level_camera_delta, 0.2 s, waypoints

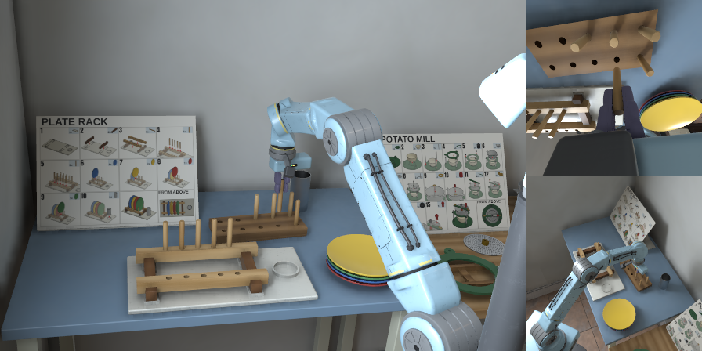R 84 646 1397, 0 100 0, 92 -1 38, 10. Camera 1638, 3 40 92, 100 -6 0

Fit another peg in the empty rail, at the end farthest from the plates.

R492453490500500500490
